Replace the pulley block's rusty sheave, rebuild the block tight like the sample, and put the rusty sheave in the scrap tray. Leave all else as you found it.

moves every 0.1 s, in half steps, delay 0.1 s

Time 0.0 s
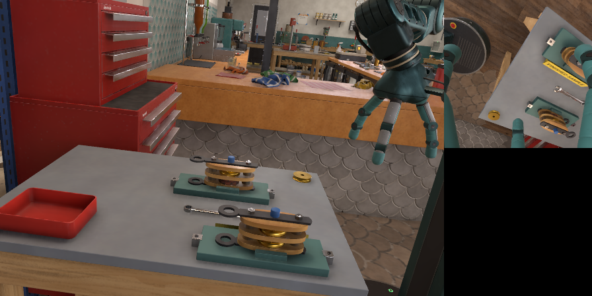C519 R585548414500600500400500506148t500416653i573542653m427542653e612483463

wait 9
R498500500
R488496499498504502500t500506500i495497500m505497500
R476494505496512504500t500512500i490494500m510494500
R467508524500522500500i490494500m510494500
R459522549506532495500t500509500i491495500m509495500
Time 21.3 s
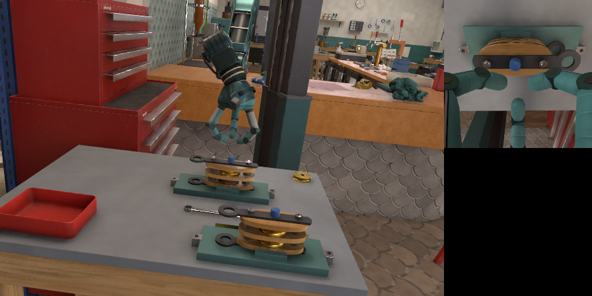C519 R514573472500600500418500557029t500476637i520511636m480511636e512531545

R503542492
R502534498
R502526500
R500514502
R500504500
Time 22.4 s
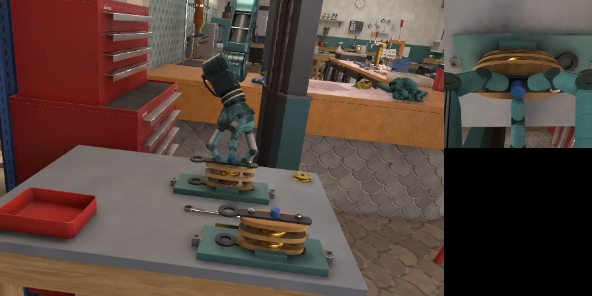C519 R514585470500600500418500557026t500480637i519511637m481511637e513531545

Rt500504500i495497500m505497500
Rt500504500i495497500m505497500
Rt500501500i499500500m505497500
Rt500503497i495497496m505497496
Rt500510492i485491488m514492488
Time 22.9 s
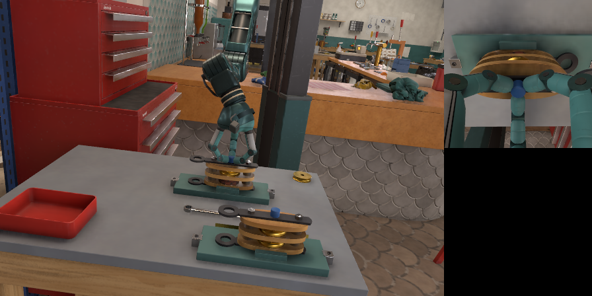C519 R514584470500600500418500557015t500484637i514508638m487507638e513531545

Rt500514489i480488483m518490483
Ri481489484m517490485
hold
Rt500512491
hold
hold
hold
hold
R500496500
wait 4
R500494498
hold
hold
Rt500514490i480488482m519489482
R500492500t500516488i478487479m521488479
Rt500517486i476486476m523487476
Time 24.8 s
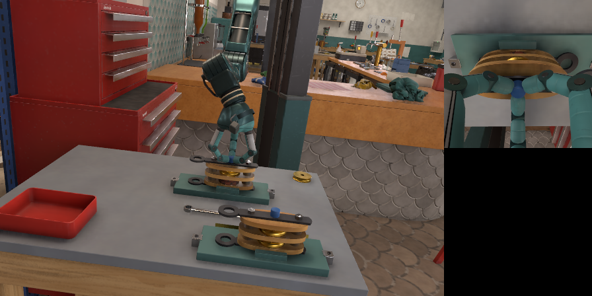C519 R514585470500600500418499557012t500485636i513507636m488507636e513531545

R500490500
R500488500
R500486500
R500484500
R500490500
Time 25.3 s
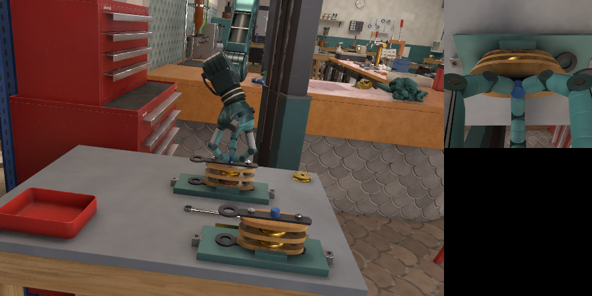C519 R514583470500600500418500557012t500486635i513507636m488507636e513531545

R500498502t500516488i477486478m522487478
R500498502t500512491i481488483m518489483
R500496502t500512492i482489484m517490485
R500492502i482489484
R500488502i482489484
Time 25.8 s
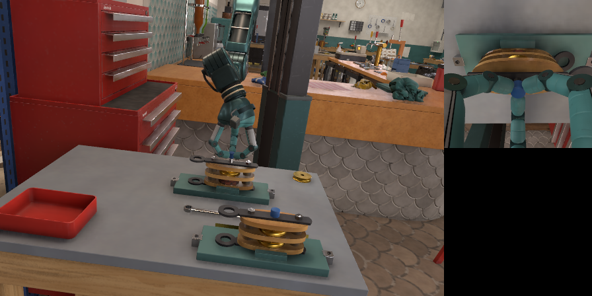C519 R514581470500600500418500557012t500485636i513507636m488507636e512531545

R500484502
R500486500
R500492500
hold
hold
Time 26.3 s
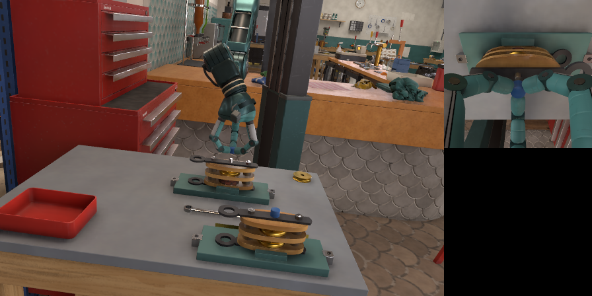C519 R514578470500600500418500557012t500485636i513507636m488507636e512531544

hold
hold
hold
R500502500
hold
hold
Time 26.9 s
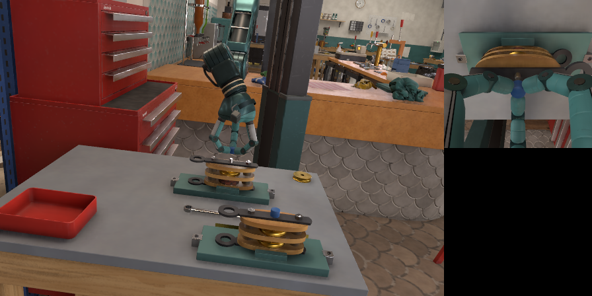C519 R514579470500600500418500557012t500485636i513507636m488507636e512531544

hold
R490494515500504500500t500510494i485490487m515491487
R475492531500510500500t500508495i486491489m513492489
R458492551500516500500t500507496i488492490m512493490
R445494567500520498500t500506496i489492491m511494491
R437496578500522500500i489492491
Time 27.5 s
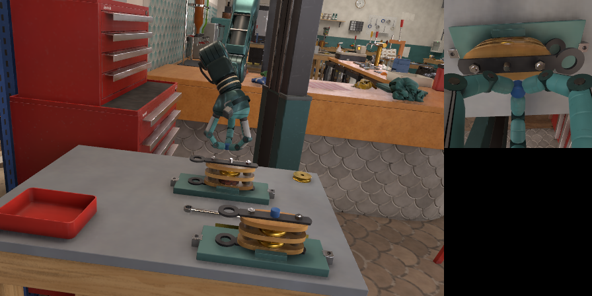C519 R510577476500600500422500562012t500485636i513507636m488507636e511534550

R433500584500524500500t500507496i488492491
R435510582502524500500t500508495i488491490m512493490
R439524578502524500500i488491490
R447540565502524502500i488491490
R458558551502522502500t500506497i490492492m510494492
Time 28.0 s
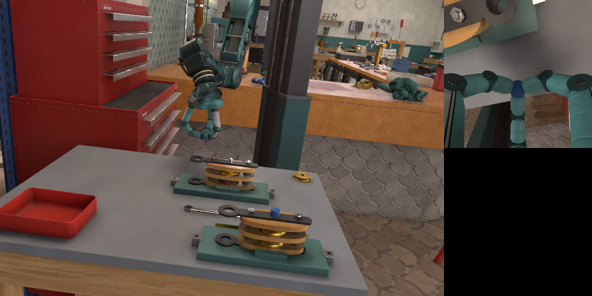C519 R492579497501600500437501578012t500485636i513507636m488507636e509541567

R468576538500522500500t500504497i492493493m508495493
R477590529500522500500i492493494m508495494
R484586520500520502500t500505497i491493493m508495493
R489572513500514502500t500506496i490493492m509494492
R493552507500508502500t500507496i489492491m511494491
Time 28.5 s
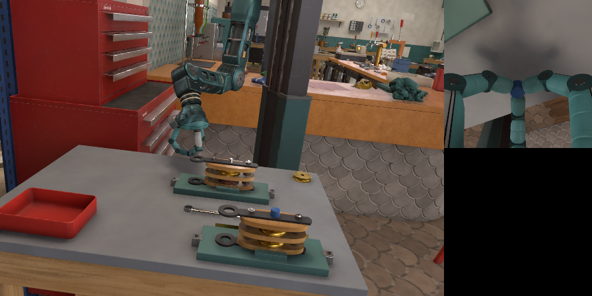C519 R484599507501600500454500589013t500484636i513507636m488507636e512544578

R496534504t500508496i489492491m511493491
R500516502t500506497i491493493m509494493
Rt500505498i493493494m507495494
Ri493493494m507495494
Ri493493494m507495494
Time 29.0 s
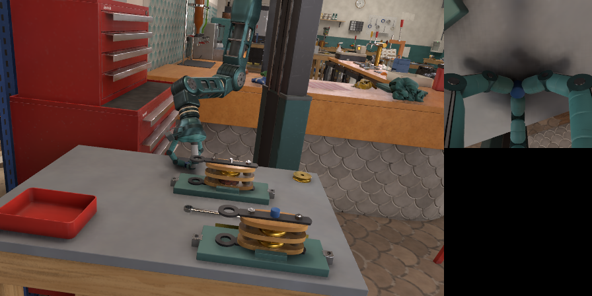C519 R483607508500600500457500590012t500485636i513507636m488507636e513544579

Ri493493494m507495494
Ri493493494m507495494
R500500498t500505497i493493494m507495494
Ri493493494m507495494
R500500498i493493494m507495494
Ri493493494m507495494
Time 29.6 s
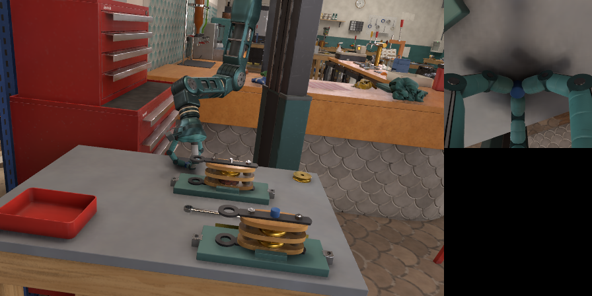C519 R483607508500600500457500590013t500484636i513507636m488507636e513544579

Ri493493494m507495495
Ri493493494m507495495
Rt500503498i496496497m504497497
R500498500t500500501i499500500m501500500
Rt500499500i501500500m499500500
R498496500t500498500i501501500m498501500
Rt500498499i502501499m498501499
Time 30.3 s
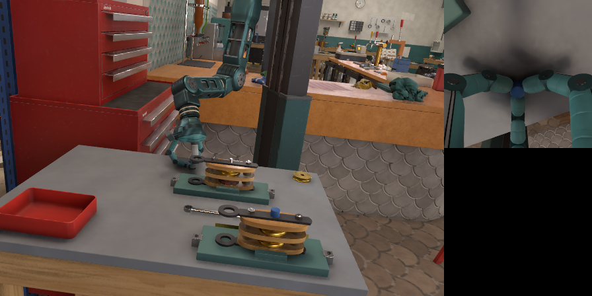C519 R483607508500600500457500590015t500483637i514508637m487507636e513544578

Rt500497499i502501499m498501499
Rt500495500i505503500m495503500
Rt500496500
hold
hold
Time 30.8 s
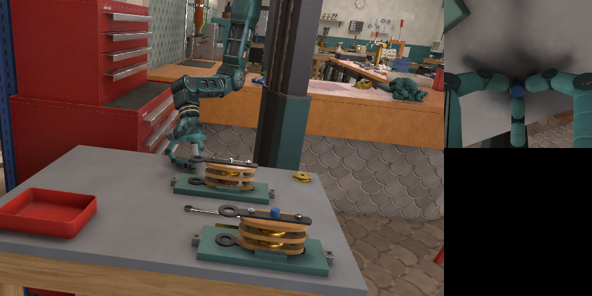C519 R483606508500600500457500590025t500478636i518510636m483510636e512544578

R502484500t500502500i498499499m501499500
R502464498t500505498i494497497m505497497
R505440491t500501500i499499500m501500500
R508422485t500503499i496498498m504498498
R511412477t500500501i500500501m500500502
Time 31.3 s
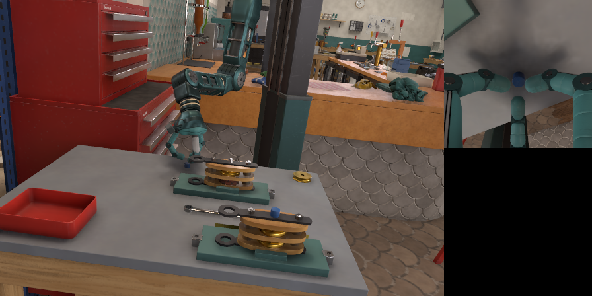C519 R484599507500600500457500590020t500481635i516509635m484509635e512544578

R515414470t500501500i497498499m502499500
R521428459t500505498i493496497m506496497
R528446446t500501500i499499500m501499500
R534466432t500500501i502501502m498501501
R541482419
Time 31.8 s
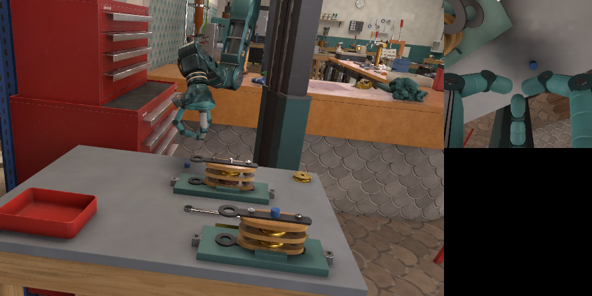C519 R490578496500600500457500590013t500484635i512507634m488507634e510541566

R546494412
R546500412
R540508427
R530514444
R518522466
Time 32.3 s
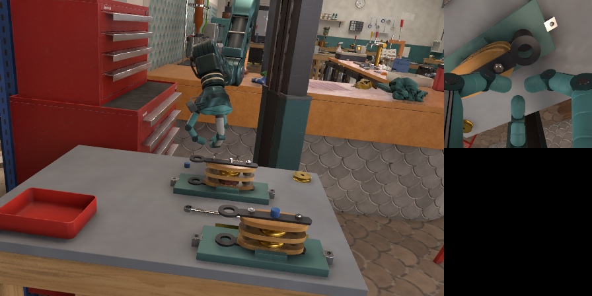C519 R500578476500600501457499590019t500482636i515509637m484509636e510536553

R508526483
R503526494
R500524498
hold
R500506502
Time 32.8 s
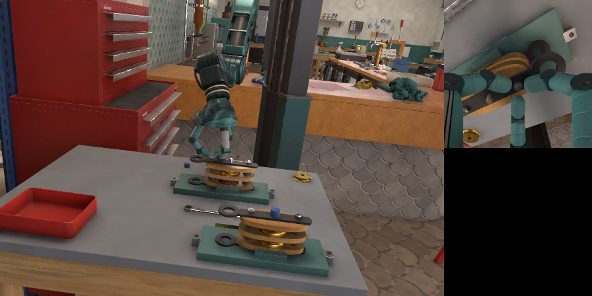C519 R503584471500600501457499590019t500482636i515509637m484509636e511534550

R500500502
hold
hold
hold
R500502500t500505500i496497500m504498501
hold
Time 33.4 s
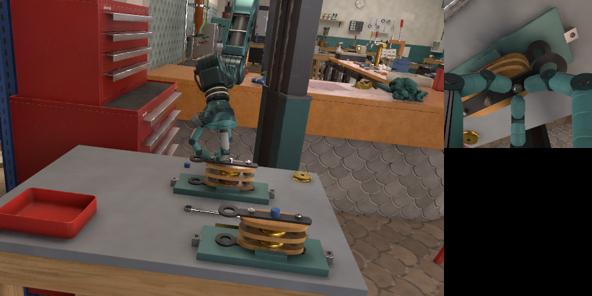C519 R503585471500600500457500590019t500482636i515509637m484509636e511535551

R500502500500492500500t500505500
R500500500500478500500t500502499i497498498m503498498
R498500500500442500500t500506495i490494492m510495492
R500500500500406500500t500507494i490494491m510494491
R500500500500388500500t500506496i492496494m507496495
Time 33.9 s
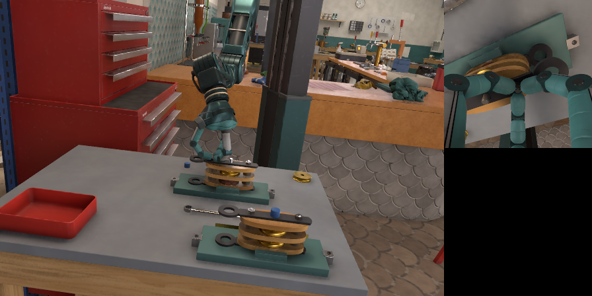C519 R503585471499600500440499580009t500487636i511506636m489506635e510533548

R500500500500384498500t500506496i492495494m507496495
R500500500500384498500i491495493m508495494
R500500500500388500500t500507495
R500500500500404500500i490494492m509494493
R500500500502420500500
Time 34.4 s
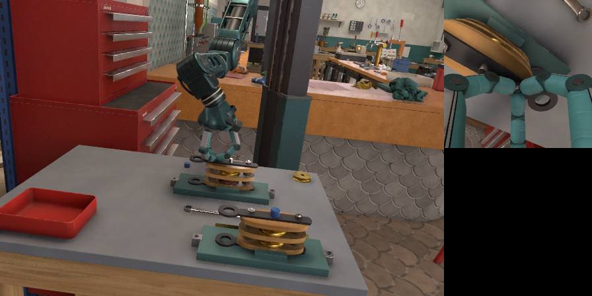C519 R503585471500600499401500489009t500487636i511506635m489506635e504519532

R500500500502430500500t500508494i489493491m511494492
R500500502500450500500t500509494i488493491
R500500502500476500500t500509493i488493490m512493491
R500500502t500508494i490494492m510494492
Rt500507495i491494493m509495493
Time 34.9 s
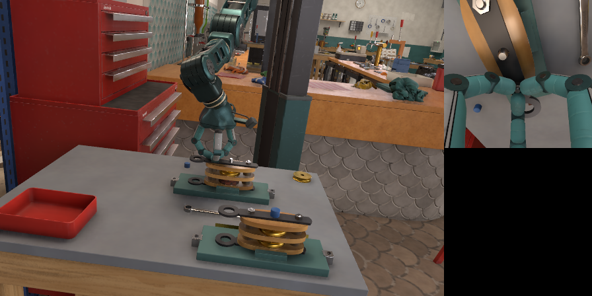C519 R503585471500600500420500440008t500487635i510506635m489506635e504503520

hold
Rm508495494
Rt500505496i493496495m506496495
Rt500501499i498499499m502499499
R500498500500506500500t500499500i501500500m499500500
R498498500500530500500t500498500i501501500m499501500
R500500500500556500500t500497500i502501500m498501500
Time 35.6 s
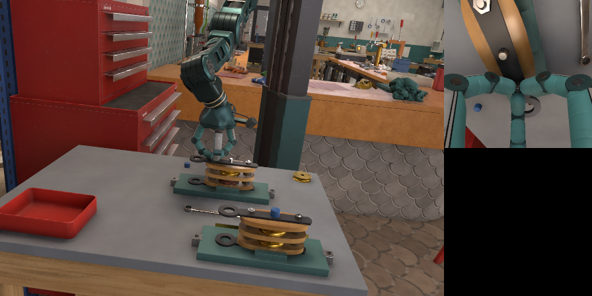C519 R503584471500600500418500443008t500487635i510506635m489506635e504506522

R500500502498570500500t500497500i503502500m497502500
R500500500498584500500i503502500
R498500500500600500500t500498501i503502501m498501501
R500500500500612500500m498501501
R500500502500614500500
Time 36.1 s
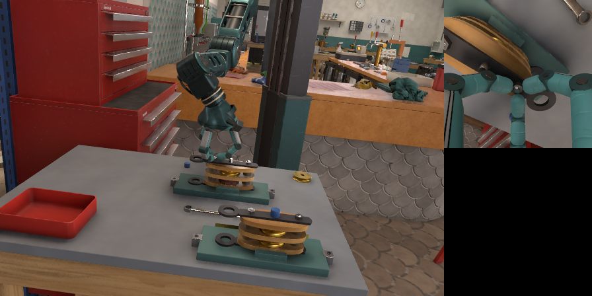C519 R502585471499600500400499505016t500484635i514508635m486508635e504521535

R500500502498614500500
R502500502498614500500
R502500502500614500500
R502500500500612500500
R502498498498576500500
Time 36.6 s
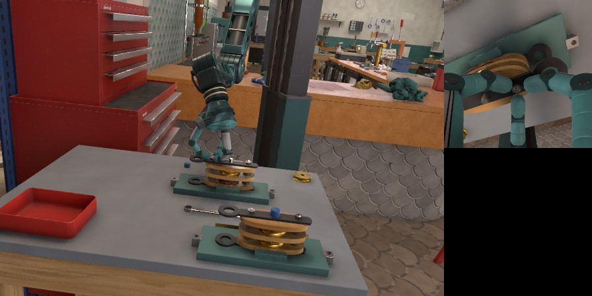C519 R502585471500600501455499589018t500483636i515509636m485509636e511534550

R502498498498532500500
R500500500
hold
hold
hold
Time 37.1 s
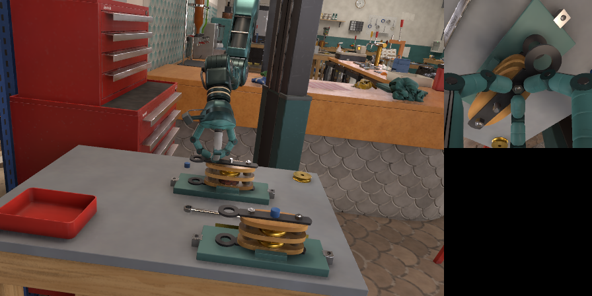C519 R503584471500600500488500599018t500483636i515509636m485509636e514536553

hold
R500500502
hold
R500500502
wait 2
R500502500t500505500i496498500m503498500
hold
R500502500500494500500i496498500m504498500
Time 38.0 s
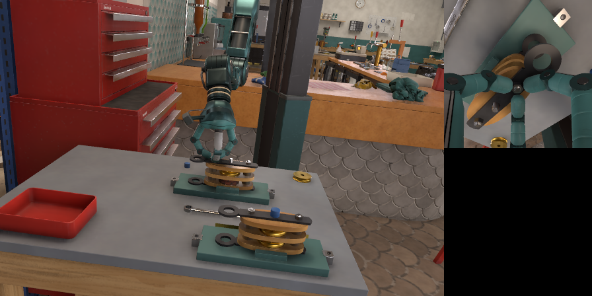C519 R503585471500600500488500599015t500485636i514508636m486508636e514536553

R500500500500480500500t500501499i498499498m502499499
R500500502500444500500t500501498i497498497m503498498
R500500502500410500500t500503498i496498497m504498498
R500502502500392500500i497498499
R500502500500388500500
